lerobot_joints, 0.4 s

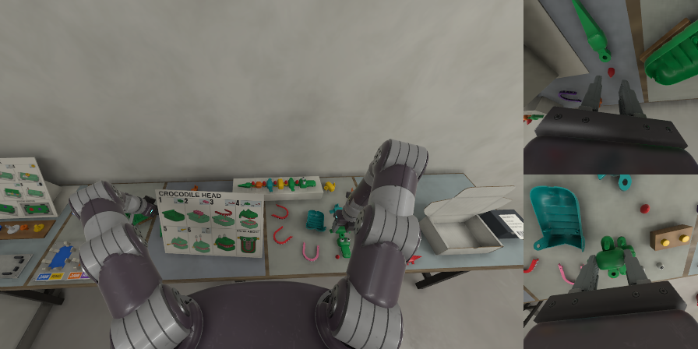R joints 26 62 -2 110 2 9 154, 400 -356 85, 1 0 -100, -5 -100 0, 47. L joints 39 77 4 65 -134 -34 71, 533 452 66, 36 -22 -91, 52 86 0, 33. Torso joints 805. Base. Head -2 49. Camera 22 -2 898, 65 -3 -76, -4 -100 0
{"right_j1.pos": 26.5, "right_j2.pos": 62.2, "right_j3.pos": -1.9, "right_j4.pos": 110.3, "right_j5.pos": 1.7, "right_j6.pos": 8.6, "right_j7.pos": 154.5, "right_grip.pos": 50, "left_j1.pos": 38.7, "left_j2.pos": 77.3, "left_j3.pos": 3.7, "left_j4.pos": 64.7, "left_j5.pos": -134.0, "left_j6.pos": -33.6, "left_j7.pos": 71.3, "left_grip.pos": 35, "t1.pos": 805.3, "forward.pos": 0.0, "left.pos": 0.0, "turn_left.pos": 0.0, "pan.pos": -2.2, "tilt.pos": 49.2}

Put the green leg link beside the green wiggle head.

{"right_j1.pos": 26.4, "right_j2.pos": 62.4, "right_j3.pos": -1.9, "right_j4.pos": 110.2, "right_j5.pos": 1.8, "right_j6.pos": 8.6, "right_j7.pos": 154.5, "right_grip.pos": 39, "left_j1.pos": 37.9, "left_j2.pos": 78.9, "left_j3.pos": 3.2, "left_j4.pos": 62.7, "left_j5.pos": -134.1, "left_j6.pos": -33.9, "left_j7.pos": 72.5, "left_grip.pos": 35, "t1.pos": 805.3, "forward.pos": 0.0, "left.pos": 0.1, "turn_left.pos": 0.0, "pan.pos": -2.2, "tilt.pos": 49.2}
